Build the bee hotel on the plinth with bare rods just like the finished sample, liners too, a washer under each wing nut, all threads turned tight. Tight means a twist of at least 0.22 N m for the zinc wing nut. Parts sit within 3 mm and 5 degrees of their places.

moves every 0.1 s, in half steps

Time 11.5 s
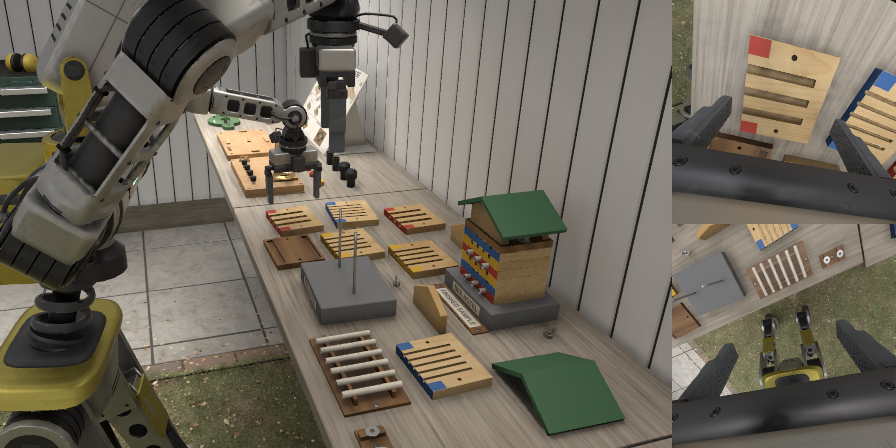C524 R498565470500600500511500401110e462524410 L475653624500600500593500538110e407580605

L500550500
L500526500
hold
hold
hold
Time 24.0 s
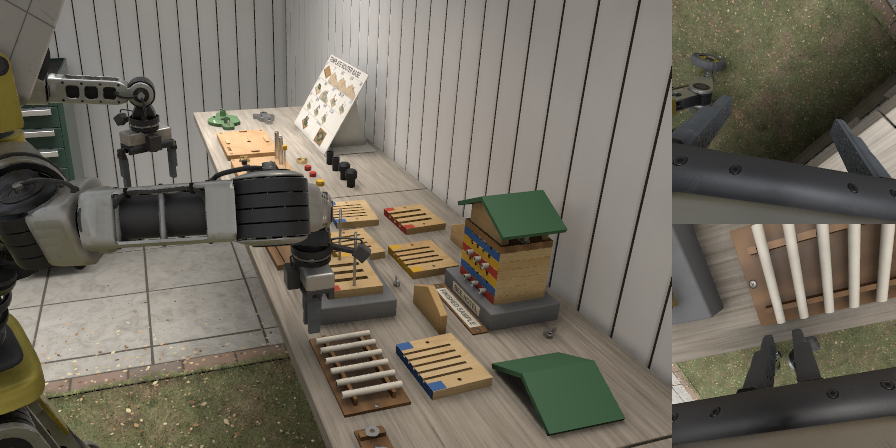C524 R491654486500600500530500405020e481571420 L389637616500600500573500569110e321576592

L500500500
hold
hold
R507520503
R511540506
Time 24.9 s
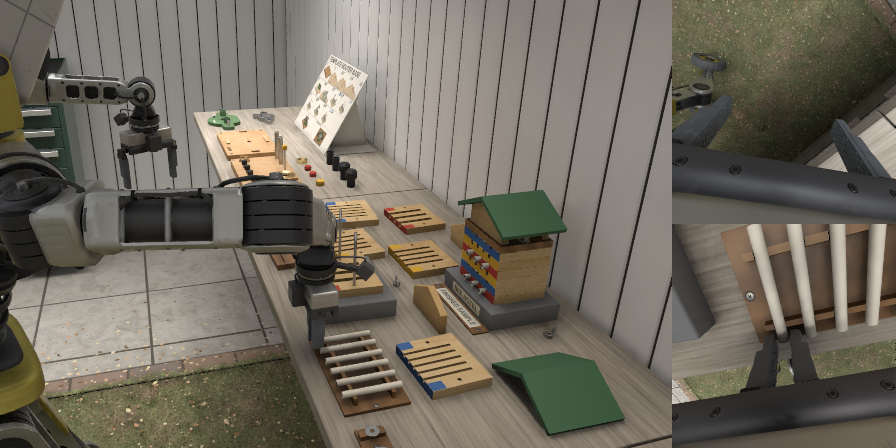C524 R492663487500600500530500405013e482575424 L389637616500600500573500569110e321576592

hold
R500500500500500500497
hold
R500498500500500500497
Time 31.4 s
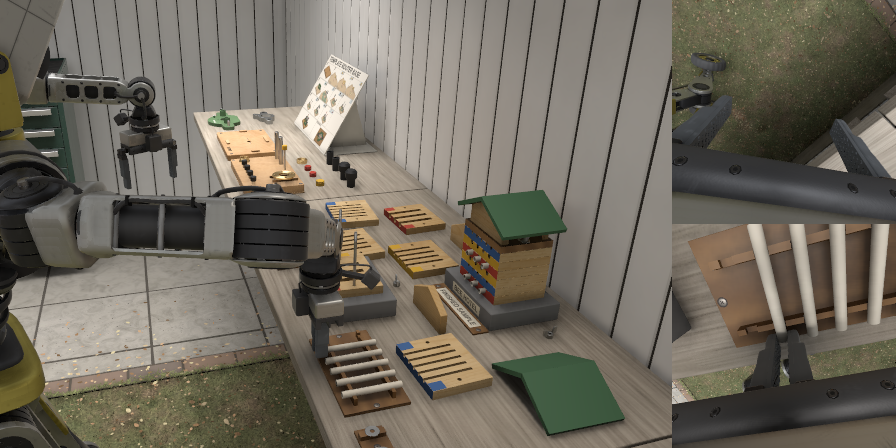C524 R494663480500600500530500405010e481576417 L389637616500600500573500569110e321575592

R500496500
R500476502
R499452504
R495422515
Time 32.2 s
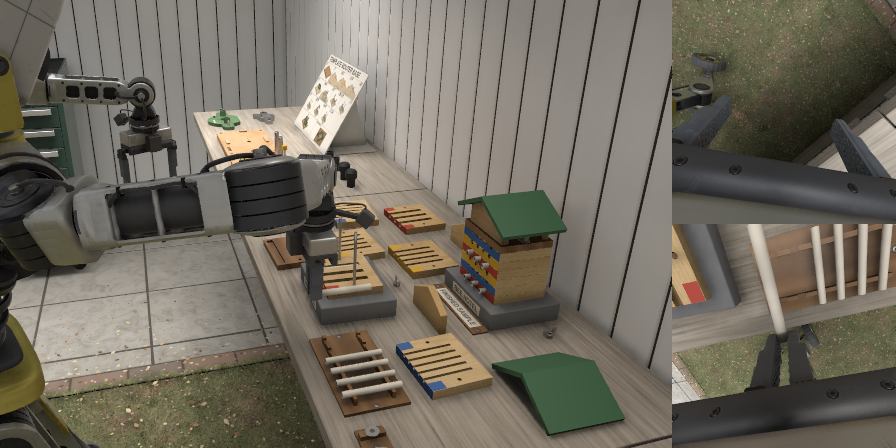C524 R491637490500600500529500404010e480565420 L389637616500600500573500569110e321576592

R474416584
R471428590500502500500
R468440595500502500500
R467466593500504500500e485478590
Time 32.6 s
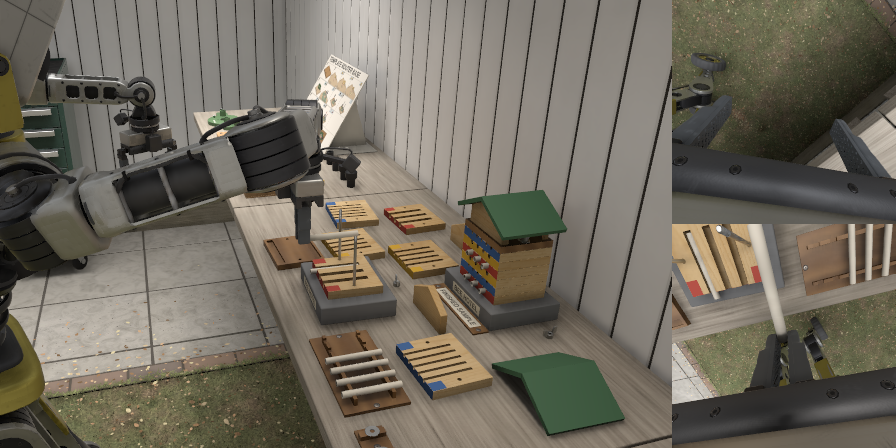C524 R485621509500600500527500404010e479558437 L389637616500600500573500569110e321576592

R470496586e484492586
R478536571500502500500e490514573
R483568554e495532556
R489586532e501540538
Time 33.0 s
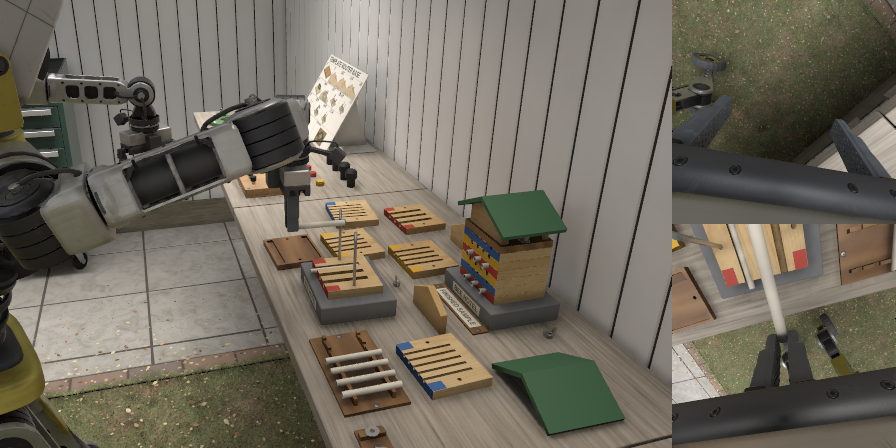C524 R480624523500600500526500403010e477560453 L389637616500600500573500569110e321576592

R495590517e504544526
R499588508e505542517
R505582505
R524562508
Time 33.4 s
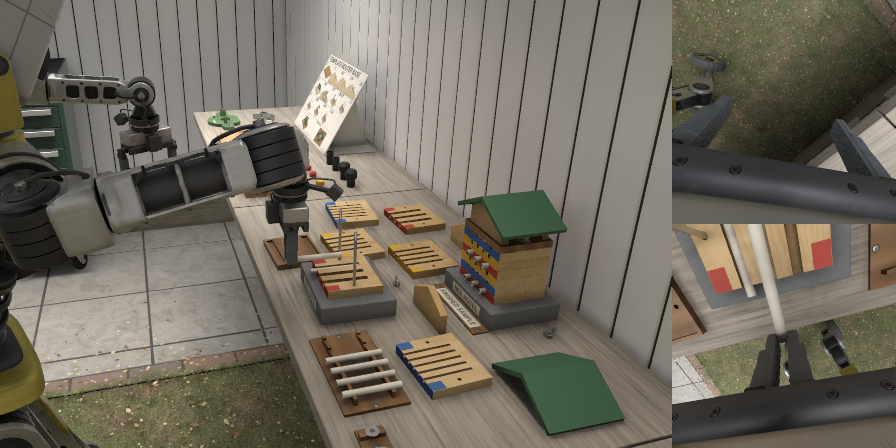C524 R480645527500600500526500403010e478569458 L389637616500600500573500569110e321576592

R542542511
R551528511
R544520511
R526510508
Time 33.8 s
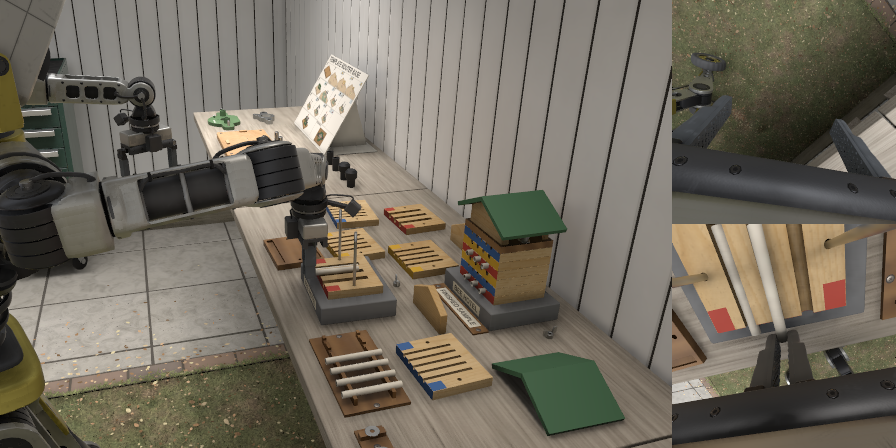C524 R489652529500600500526500403010e477576462 L389637616500600500573500569110e321576592

hold
hold
hold
R502508500
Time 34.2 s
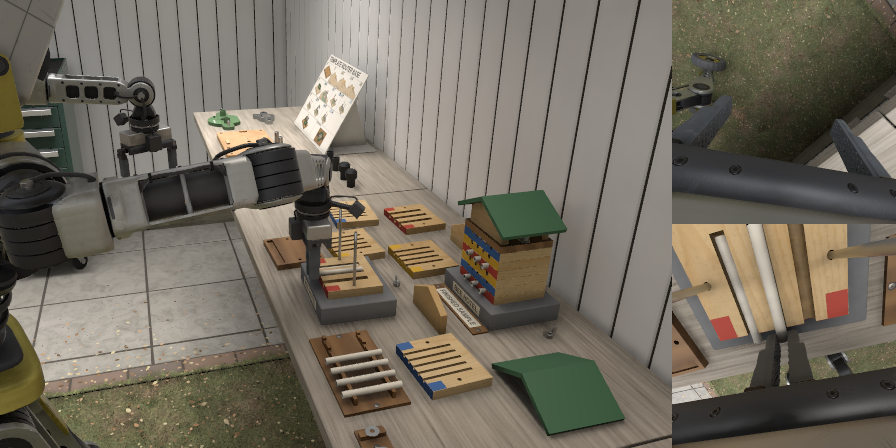C524 R490653530500600500526500403010e477576462 L389637616500600500573500569110e321576592

R502514500500500500508
R502512500
hold
hold
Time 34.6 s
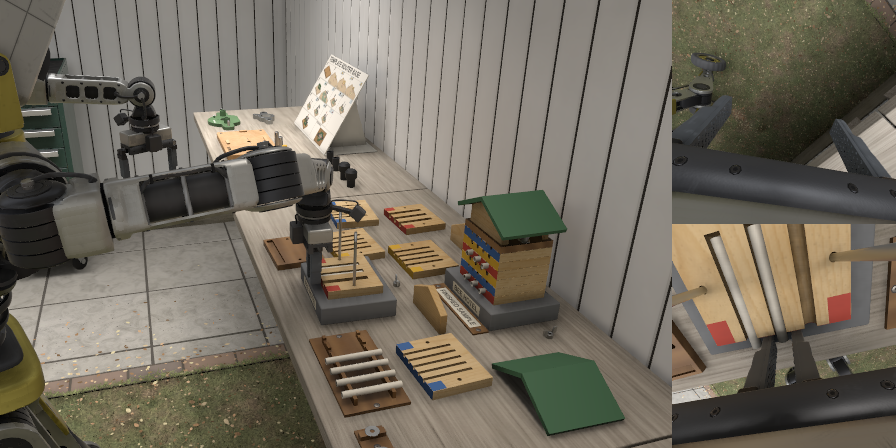C524 R490655530500600500526500403018e477578462 L389637616500600500573500569110e321576592

R498498500
R496482499
R493466495
R497466482
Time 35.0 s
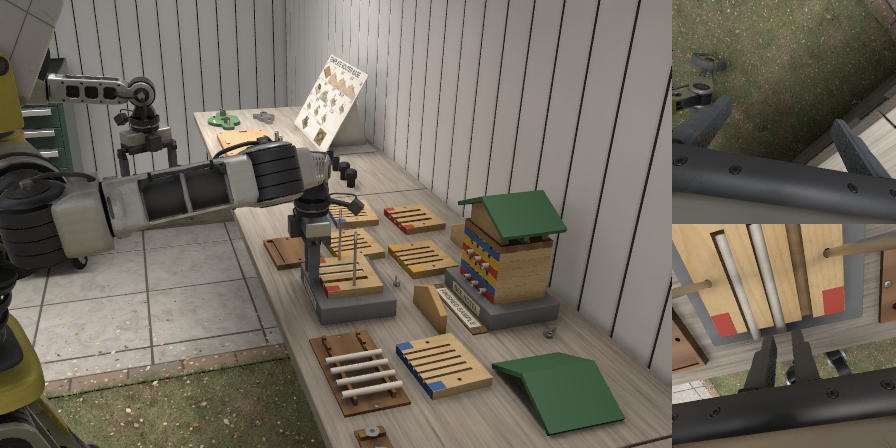C524 R489650529500600500526500403018e477575461 L389637616500600500573500569110e321576592

R502478465
R507492434
R510504405500498500500e521478411
R511510386
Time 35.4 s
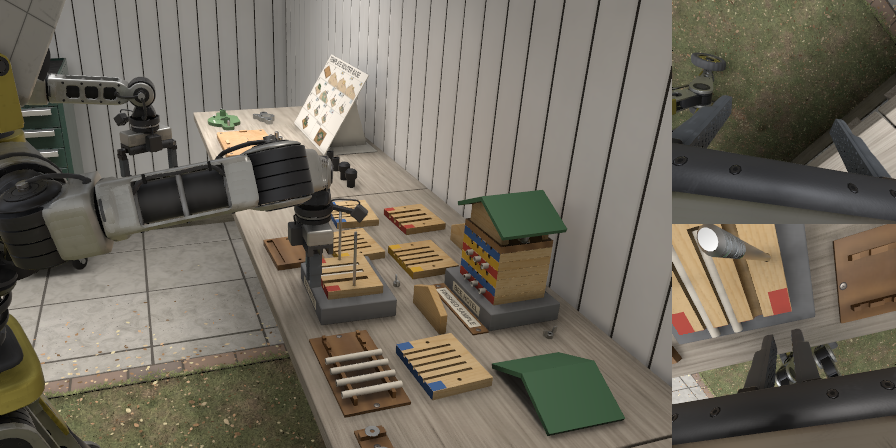C524 R491649513500600500526500404018e481571448 L389637616500600500573500569110e321576592

R512512382500498500500
R512514380500496500500
R512514380
R510514385
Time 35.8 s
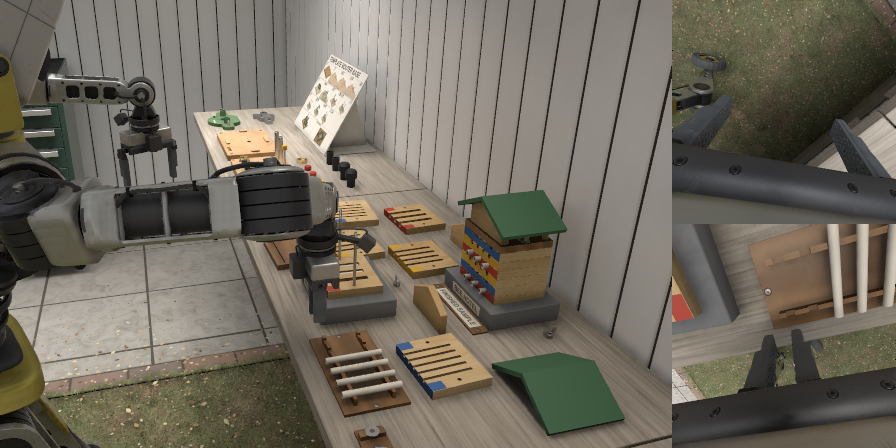C524 R493652487500600501528501404018e482571424 L389637616500600500573500569110e321576592

R510518393498498500500
R508522419
R506524450e488520453
R502516477e494516477
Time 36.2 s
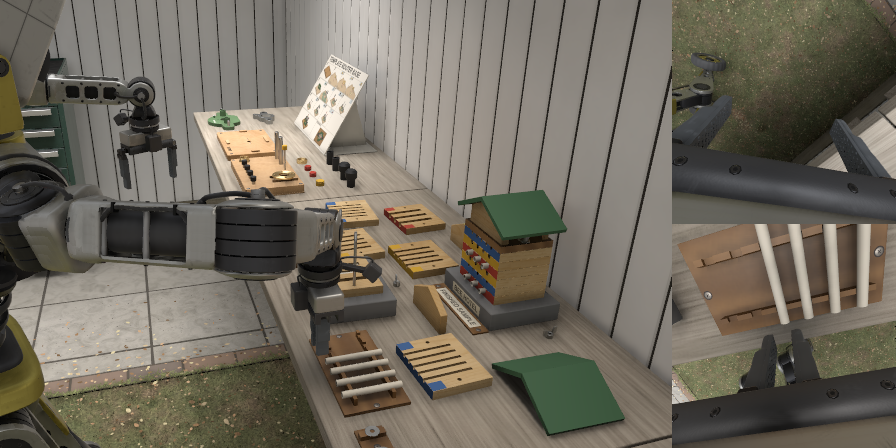C524 R495657472500600500529500404018e479574408 L389637616500600500573500569110e321576592

hold
R500500500
hold
R502504500
R509514503
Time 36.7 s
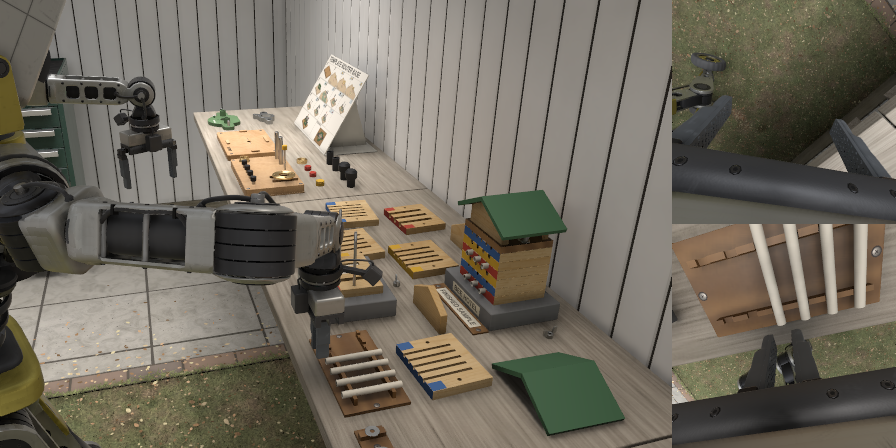C524 R495657472500600500529500404018e478575407 L389637616500600500573500569110e321576592

R513526506500498500500
R511530504
R505526503500500500497
R502516500500500500496
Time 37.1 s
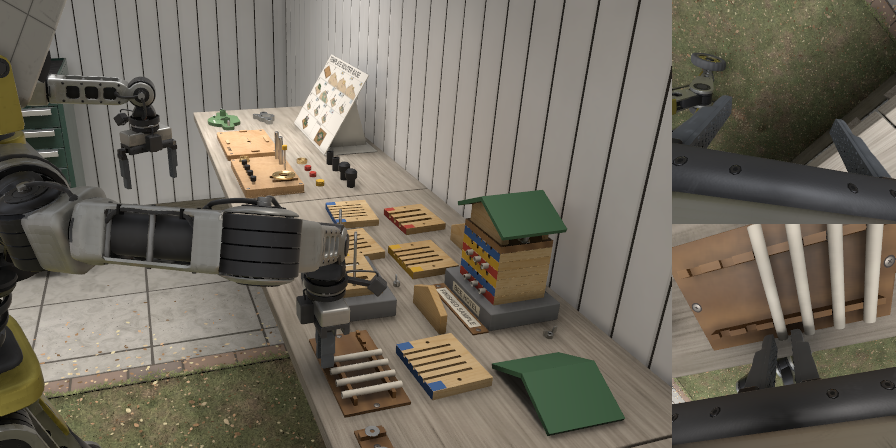C524 R497663473500600500530500405015e480577410 L389637616500600500573500569110e321576592

R500506500500500500497
R500500500
R500498500500500500497
hold
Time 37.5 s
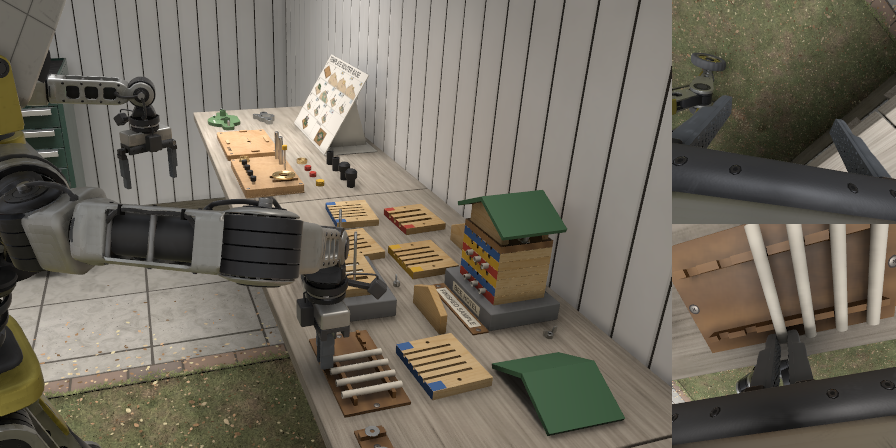C524 R497663473500600500530500405010e480578410 L389637616500600500573500569110e321576592

R500496500
R500474500
R500446500
R500412500
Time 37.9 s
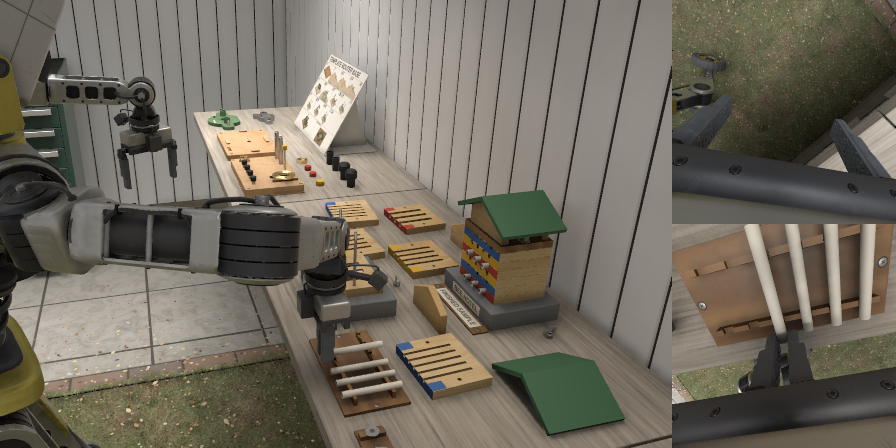C524 R497658473500600500530500405010e479576408 L389637616500600500573500569110e321576592

R499388504
R493384519e493458497
R486396539500502500500e499452520
R476420571
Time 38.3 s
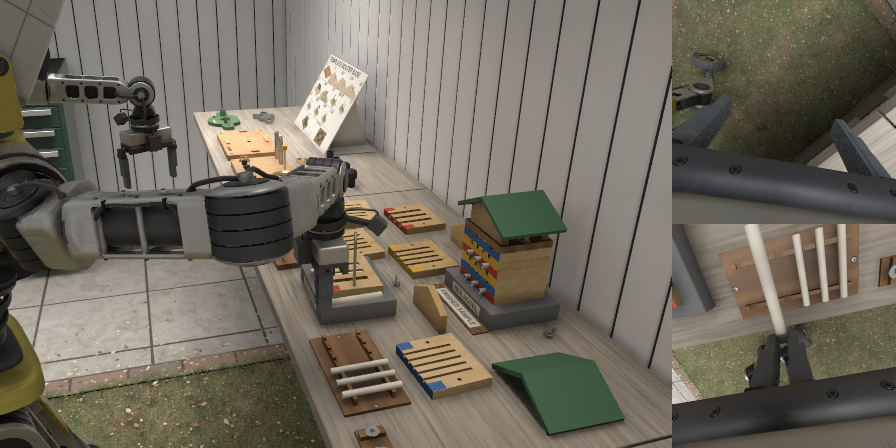C524 R495634477500600501529500404010e478568408 L389637616500600500573500569110e321576592

R466444599500502500500
R461458614500504500500
R460464619
R459470617500504500500
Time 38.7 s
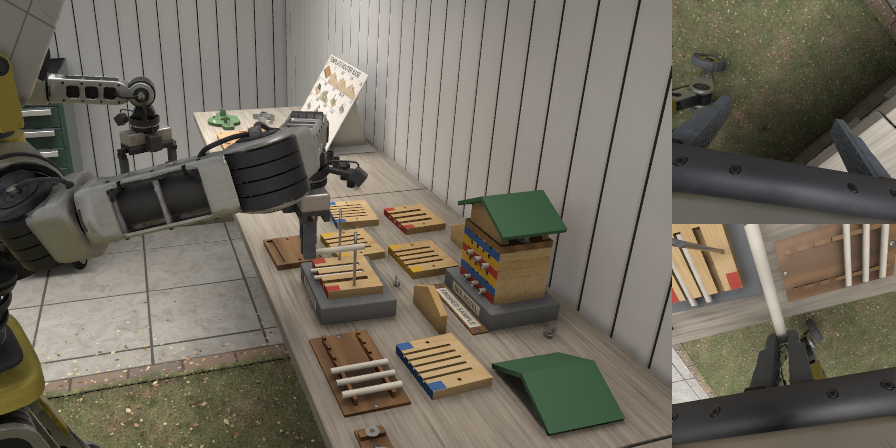C524 R488624500500600500527500404010e480561428 L389637616500600500573500569110e321576592

R462480608e490480605
R470508584
R482542558502502500500
R491572528
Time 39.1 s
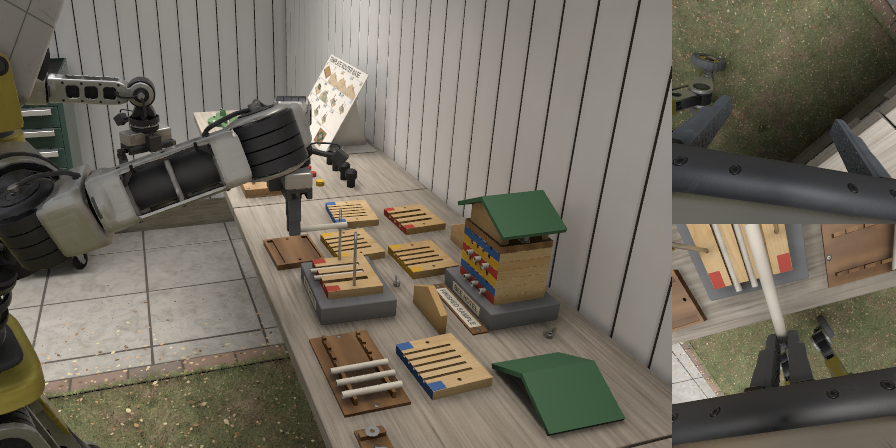C524 R481623517500600500526500403010e479560447 L389637616500600500573500569110e321576592

R498586511
R500592502
R504590501
R523572504e503534516
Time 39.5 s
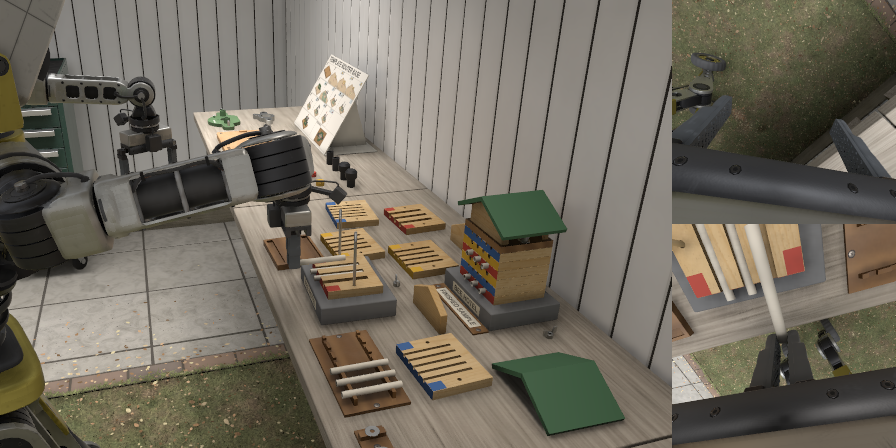C524 R481644520500600500525500403010e480570450 L389637616500600500573500569110e321576592

R542550509
R551532511
R545522513
R528512507500500500500
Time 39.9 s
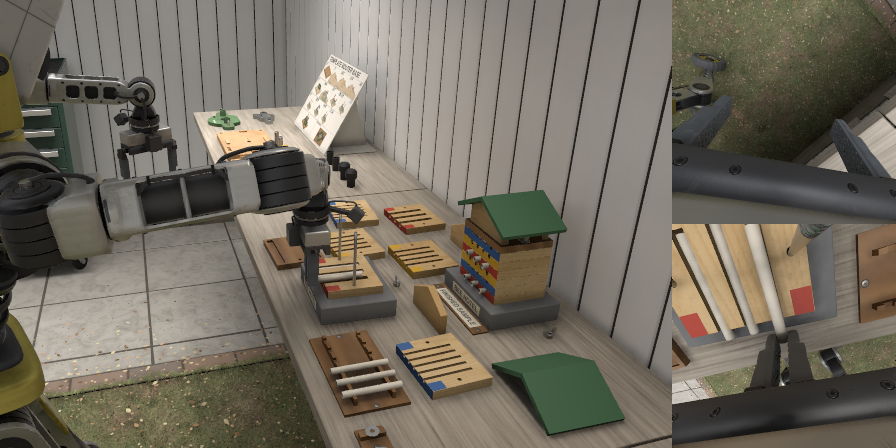C524 R491652522500600500525500403010e480575454 L389637616500600500573500569110e321576592

hold
hold
R500498502
hold
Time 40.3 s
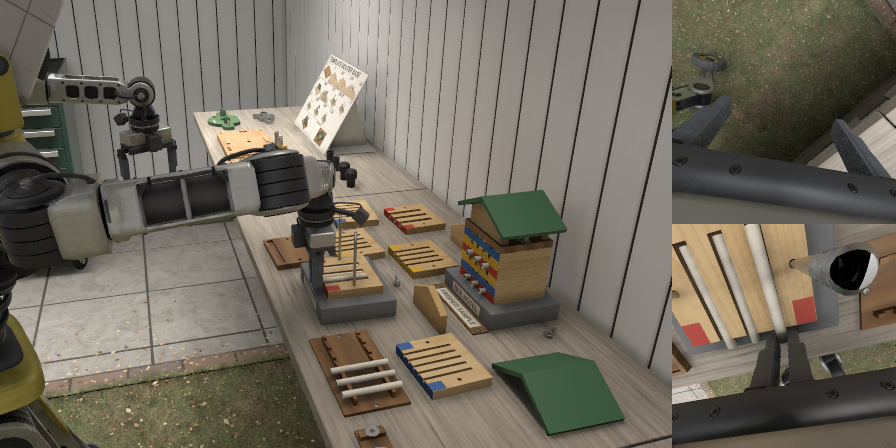C524 R492653522500600500525500403010e480576455 L389637616500600500573500569110e321576592

hold
R500508500 L487482508
R502514500500500500508 L471462519
R500512500 L454442530
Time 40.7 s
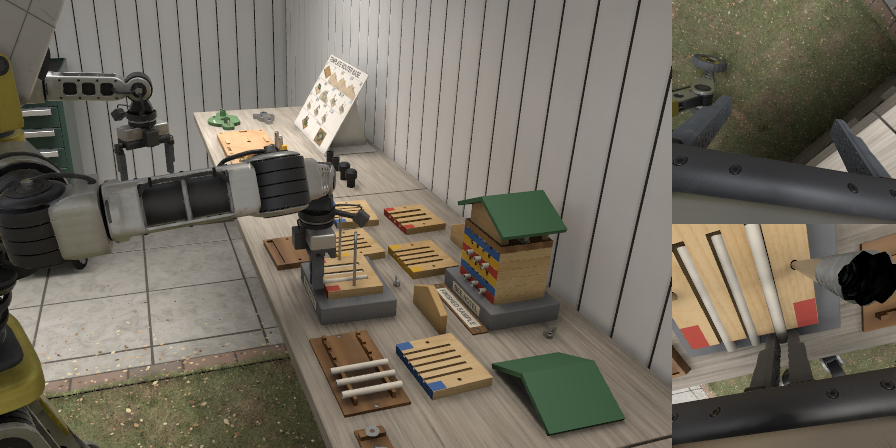C524 R492654522500600500525500403018e480577455 L386633618500600500573500569110e319576592

R500500500 L445432536
R496478499 L453440531
R493456495 L467458522
R492442479500496500500 L484478511
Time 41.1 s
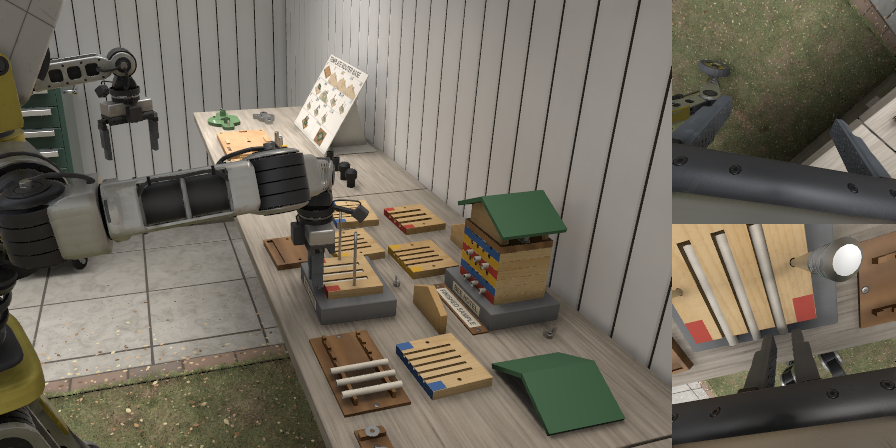C524 R491650522500600500525500403018e480574454 L376621624500600500573500569110e314575590

R492444457500490500500 L494492503
R491456422500482500500
R486472395500476500500
R481482381500472502500e502480382
